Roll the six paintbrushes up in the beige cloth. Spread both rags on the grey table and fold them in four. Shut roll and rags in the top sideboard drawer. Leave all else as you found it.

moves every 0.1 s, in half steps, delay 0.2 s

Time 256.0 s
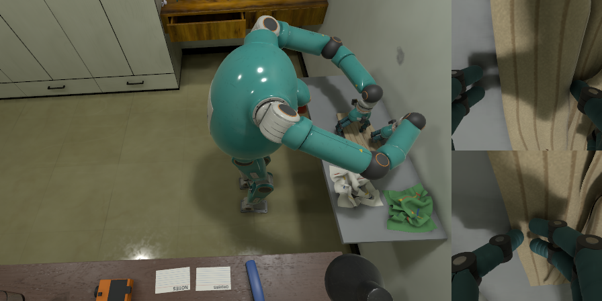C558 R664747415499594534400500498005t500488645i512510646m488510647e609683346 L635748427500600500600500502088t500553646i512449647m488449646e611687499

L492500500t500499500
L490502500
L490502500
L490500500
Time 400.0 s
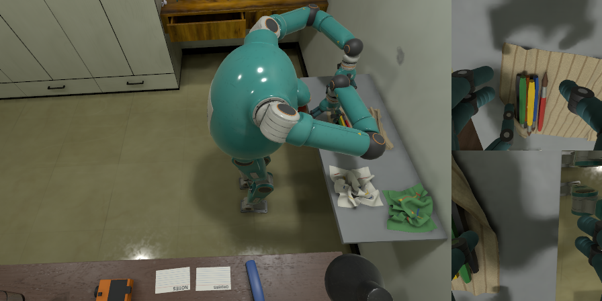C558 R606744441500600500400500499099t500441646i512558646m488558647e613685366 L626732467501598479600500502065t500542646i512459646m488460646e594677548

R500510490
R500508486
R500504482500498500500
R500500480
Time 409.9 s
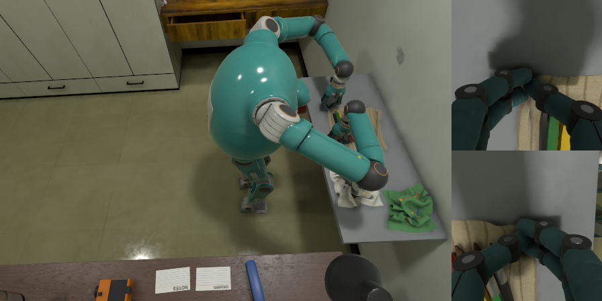C558 R615748411501600500400501508000t500497644i512498646m488501646e604682337 L618749466500600500600500492000t500506645i512497646m488495647e599685538

Ri500489494 L498508502
R500508498
Li500511494
L500506500
R498506498
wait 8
R500500498 L500502502
R500496498 L500496500
R502490500500500502500 L502492500
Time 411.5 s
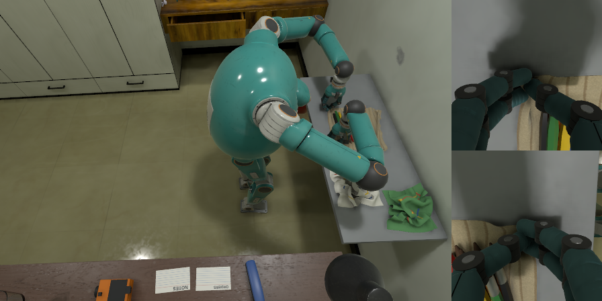C558 R615748411501600500400501508000t500497644i512498646m488502646e604683337 L618749466500600500600500492000t500506645i512497646m488495647e599685538

R504486500 L502488500
R504486500m500491495 L504488500
R504488500 L506488500
R508488500 L508488500
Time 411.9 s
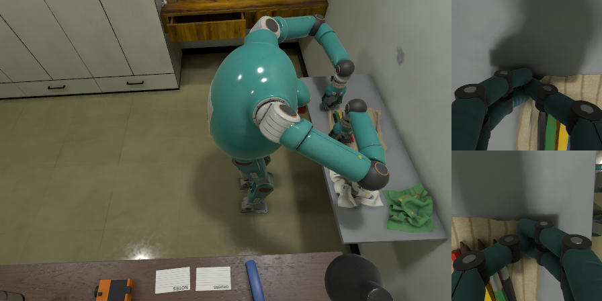C558 R615746410500600500400500508000t500498644i512498646m488499645e604681337 L619748466500600500600500492000t500506645i512497646m488496647e599684538

R510488498 L508486500
R510488498 L508486500
R510488500 L510488498
R510488500 L510490498
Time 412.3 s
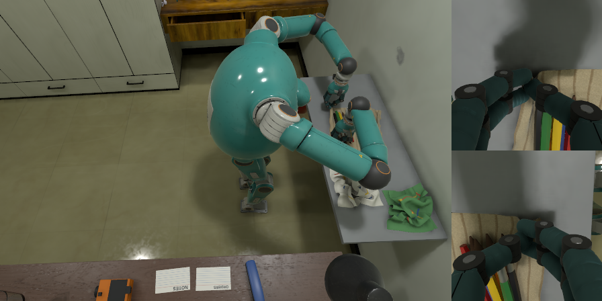C558 R617743410500600500400500508000t500498644i512498646m488499645e605680337 L620745465500600500600500492000t500506645i512497646m488496647e600682538

R508490498 L508490500
R506490498t500499501i500504500m500503501 L508490500
R506492500 L508492500500502500500
R506496500t500501500i500501499m500501500 L504496498
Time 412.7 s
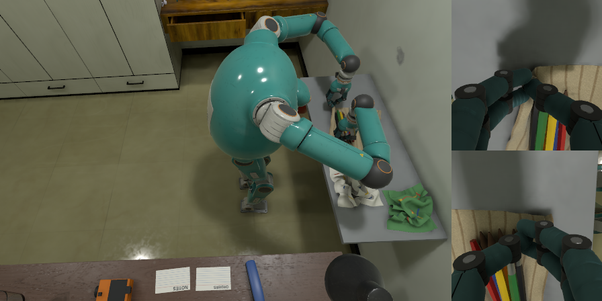C558 R619740410500600500400500508000t500498644i512498646m488499645e605678337 L622742465500600500600500492000t500506645i512497646m488496647e601681537

Rt500502499
R500500500t500499500i500501500m500501500
Rt500497501m500502501
hold
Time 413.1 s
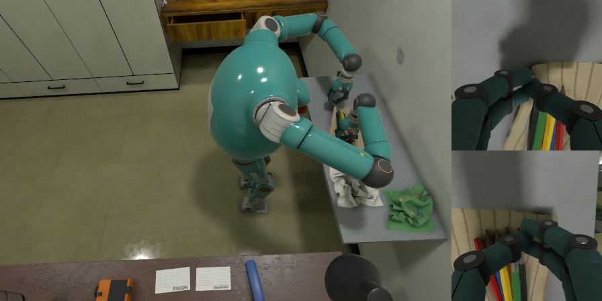C558 R620739410500600500400500508000t500498644i512502646m488501646e605677337 L623741465500600500600500491000t500506645i512497646m488496647e601680537

Rt500498500m500502500
Rt500498500m500502500
hold
R496502502t500493501i500506501m500507501
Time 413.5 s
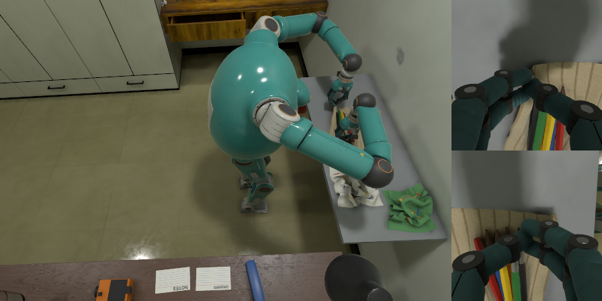C558 R620739410500600500400500508000t500497644i512503646m488502645e605677337 L623741465500600500600500491000t500506645i512497646m488496647e601680537

R492502502t500482502i500517502m500518502
R490504502t500476502i500526502m500526502
R490504504t500478501i500522501m500522501
R490504504500498500500t500487500
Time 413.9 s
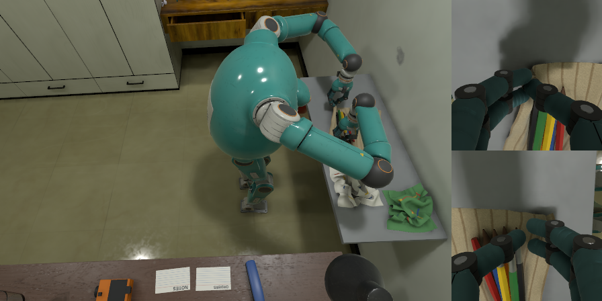C558 R619739410500600500400500508009t500486645i512512647m488512647e605677337 L623741465500600500600500491000t500506645i512497646m488496647e601680537

R490502504t500495500i500505499m500506500
R488504504m500501500
R488504504
R488504504
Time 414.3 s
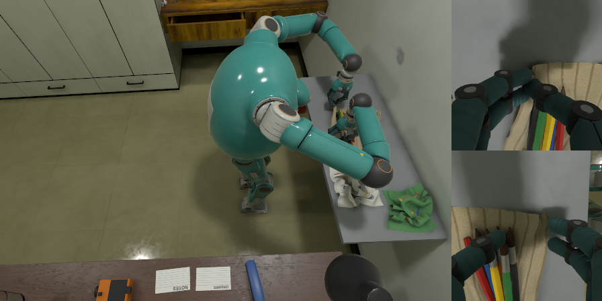C558 R617740411500600500400500507042t500470645i512529647m488529647e605678337 L623741465500600500600500491000t500506645i512497646m488496647e601680537

R488506504
R490510502t500501500i500499500m500499499
R494510502
R496510502
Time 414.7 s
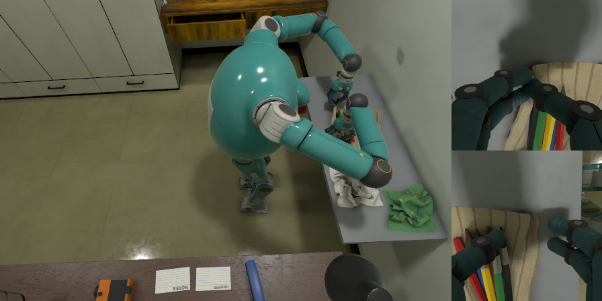C558 R614741412500600500400500507042t500470645i512529647m488529647e606679338 L623741465500600500600500491000t500506645i512497646m488496647e601680537

R496512500
R496512500
R496512500
R498512500
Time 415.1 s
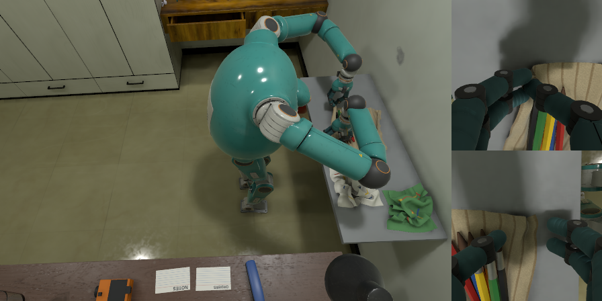C558 R613744412500600500400500508040t500471645i512528647m488528646e605681338 L623741465500600500600500491000t500506645i512497646m488496647e601680537

R500512500
R500510500
R500510500
hold
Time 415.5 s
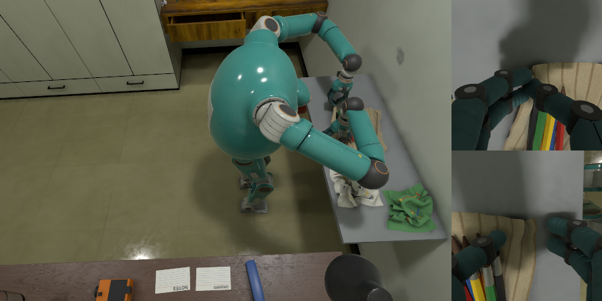C558 R613746412500600500400500508040t500471645i512528647m488528646e605682338 L623741465500600500600500491000t500506645i512497646m488496647e601680537

R500502500
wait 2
R500502500
R500504500
R500506500
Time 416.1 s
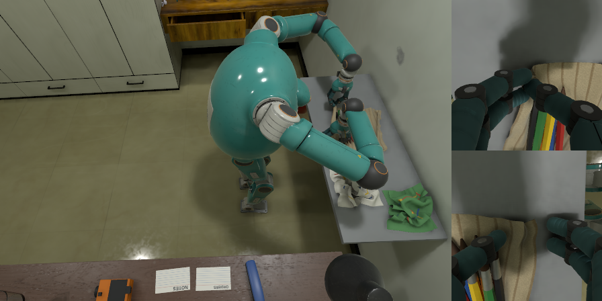C558 R613747412500600500400500508040t500471645i512528647m488528646e605683338 L623741465500600500600500491000t500506645i512497646m488496647e601680537

R500506500
R500506500
R498508500
hold
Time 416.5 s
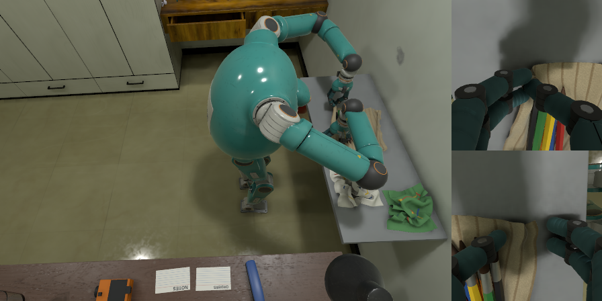C558 R613748412500600500400500508040t500471645i512528647m488528646e605683338 L623741465500600500600500491000t500506645i512497646m488496647e601680537

hold
hold
hold
Rt500500501
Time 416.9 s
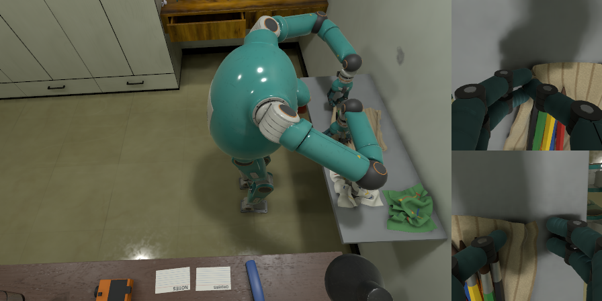C558 R613748412500600500400500508039t500471645i512528646m488528646e604683338 L623741465500600500600500491000t500506645i512497646m488496647e601680537

Rt500504500i500495500m500496500
R500506500
Rt500505500m500496500
R498506500t500504500i500495500m500496500
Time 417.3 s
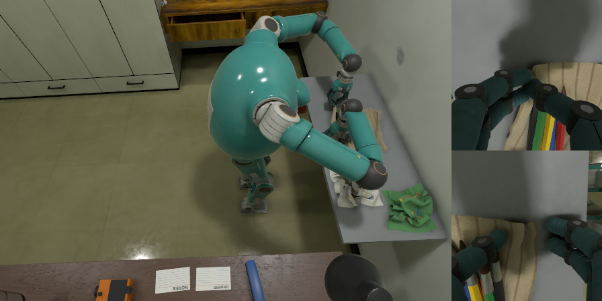C558 R613748412501600500400501508039t500471645i512527647m488527646e604683338 L623741465500600500600500491000t500506645i512497646m488496647e601680537

Rt500504500i500495500m500496500
Rt500504500m500496500
Rt500504500i500495500m500496500
Rt500504500i500495500m500496500
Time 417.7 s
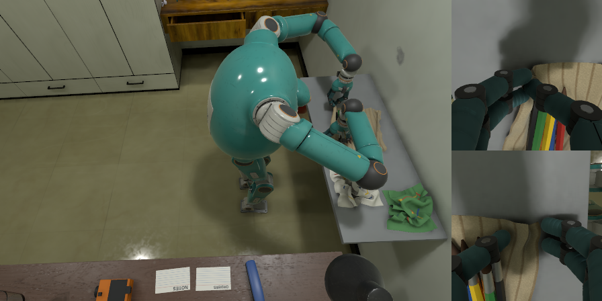C558 R613748412501600500400501508029t500475645i512522646m488522646e605683338 L623741465500600500600500491000t500506645i512497646m488496647e601680537

Rm500496500
Rt500504500i500495500m500496500
Rm500496500
Ri500496500m500496500
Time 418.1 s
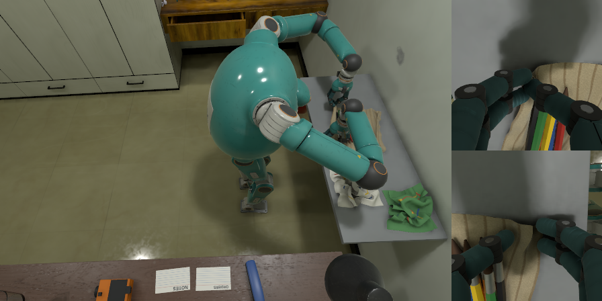C558 R613748412501600500400501508021t500479645i512517646m488518646e605683338 L623741465500600500600500491000t500506645i512497646m488496647e601680537

Rt500503500i500495500m500496500
Rm500496500
R498508500t500503501i500495500m500496500
Rt500503501i500495500m500496500
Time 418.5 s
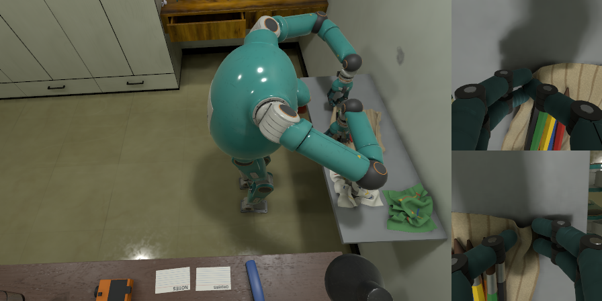C558 R613748412500600500400500508013t500482645i512513646m488513646e605683338 L623741465500600500600500491000t500506645i512497646m488496647e601680537

Rt500503501m500496500
R496506500t500501500i500495500m500496500
Rt500498500i500495500m500496500
Ri500495500m500495500
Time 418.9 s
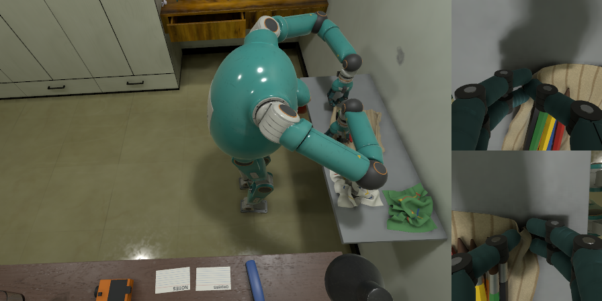C558 R613748412501600500400501508005t500485645i512507646m488509646e605683338 L623741465500600500600500491000t500506645i512497646m488496647e601680537

Ri500495500m500495500
Rm500495500
R500508498t500501500i500499499m500499499
Rt500508498i500495497m500495497
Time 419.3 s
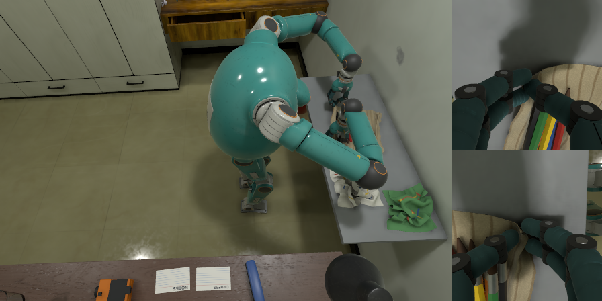C558 R613748412500600500400500508002t500484645i512502647m488505647e605683338 L623741465500600500600500491000t500506645i512497646m488496647e601680537

R500506498t500514495i500490495m500490495
Rt500516493i500488494m500488494
R498506500
hold
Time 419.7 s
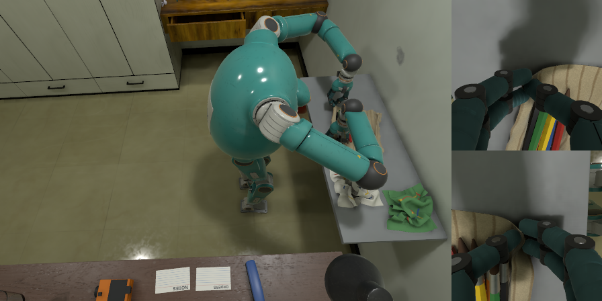C558 R613748412500600500400500508000t500486644i512501646m488502645e605684338 L623741465500600500600500491000t500506645i512497646m488496647e601680537

Rt500514494
R498506500
R498508500
hold
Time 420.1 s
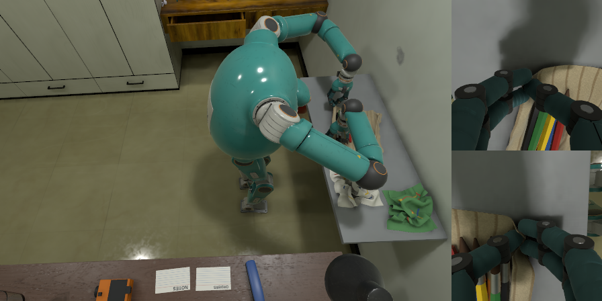C558 R613748412500600500400500508000t500487644i512500646m488500645e605684338 L623741465500600500600500491000t500506645i512497646m488496647e601680537

hold
hold
R498506500
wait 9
R500502498500502502500 L502498502
R502498498500504502500 L504498500500502500500
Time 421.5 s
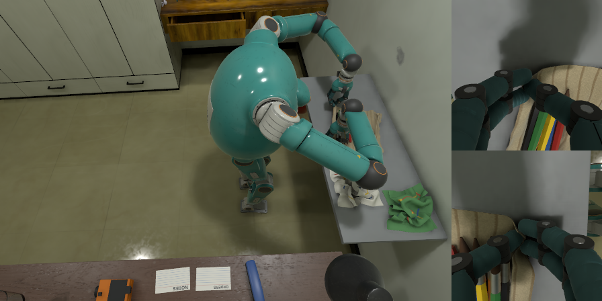C558 R613748412500600500400500508000t500487644i512500646m488500645e605684338 L623741465500600500600500491000t500506645i512497646m488496647e601680537

R504492498500504500500 L504498500500504500500
R506486498500504500500 L504498500
R508486498500504500500 L506496500498502500500
R508488498 L506496500498504500500
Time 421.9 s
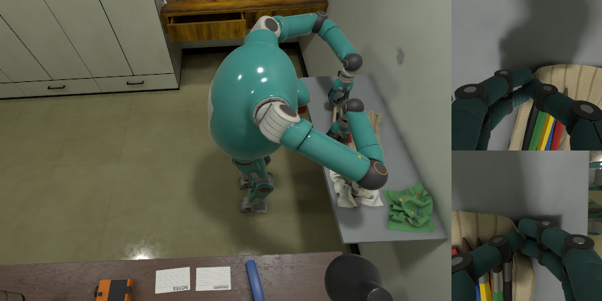C558 R614747412500600500400500510000t500487644i512500646m488500645e605683338 L624740465500600500599500490000t500506645i512497646m488496647e601680537

R510488498500502502500 L506496500
R512488498 L506496498
R512490498 L508496498
R512490498 L508494500
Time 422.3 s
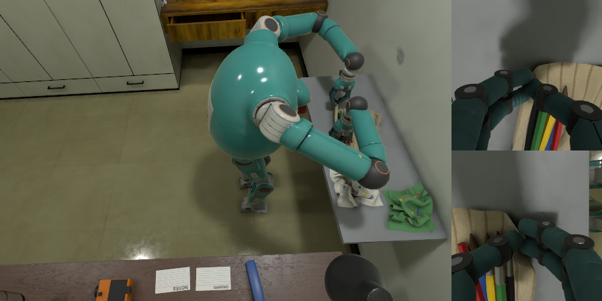C558 R616744412499600500401499512000t500488644i512500646m488500645e605681338 L625739465500600499599500488000t500506645i512497646m488496647e601679537

R514488498 L508494500
R514488498 L508494500
R514490498 L508494498
R514490498 L508494498
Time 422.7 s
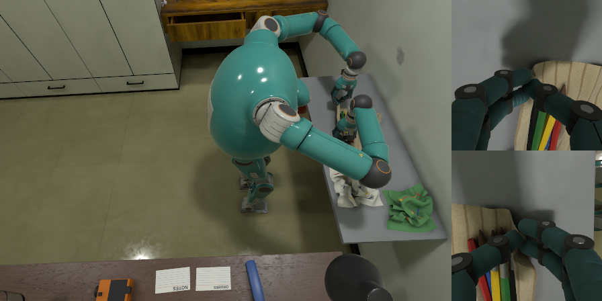C558 R619741411499600500401499512000t500488644i512500646m488500645e605680338 L627738465500600499599500488000t500506645i512497646m488496647e602678536

R514490498 L510494498
R514492498 L510494500
R514492498 L510492500
R514492498 L510492498
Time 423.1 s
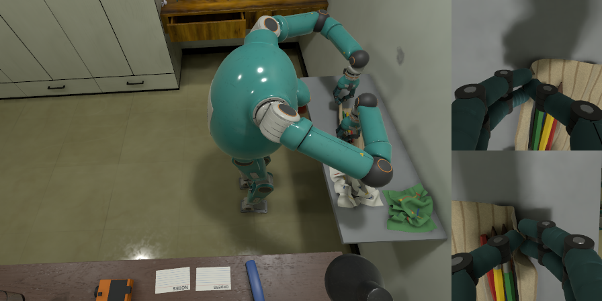C558 R622739411499600500401499512000t500488644i512500646m488500645e606678338 L629736465500600499599500488000t500506645i512497646m488496647e602678536

R514492498 L510494498
R512492498 L510494498
R512494498 L510494498
R510494498 L508494500
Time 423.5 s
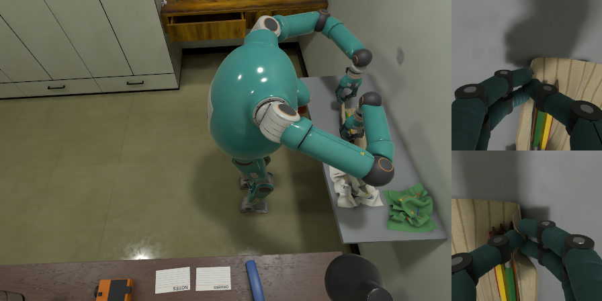C558 R625737410499600500401499512000t500488644i512500646m488500645e606677338 L631735465500600499599500488000t500506645i512497646m488496647e603677535

R506496498 L504496500
hold
hold
hold
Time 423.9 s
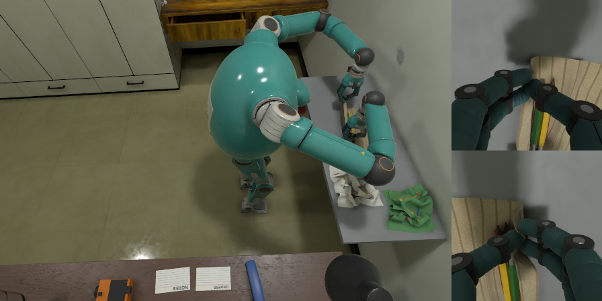C558 R626736410499600500401499512000t500488644i512500646m488500645e606676338 L633734464500600499599500488000t500506645i512497646m488496647e604676534

hold
hold
hold
hold
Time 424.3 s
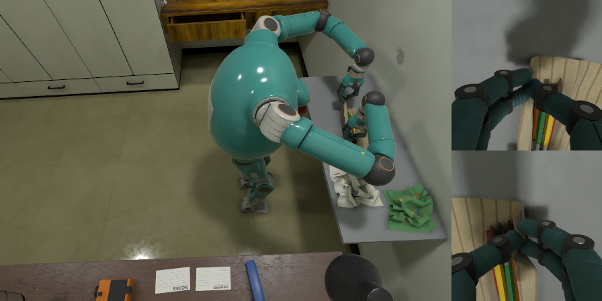C558 R626736410499600500401499512000t500488644i512500646m488500645e606676338 L633734464500600499599500488000t500506645i512497646m488496647e604676534

hold
hold
R498500500 L498502500
R492502502 L494506500
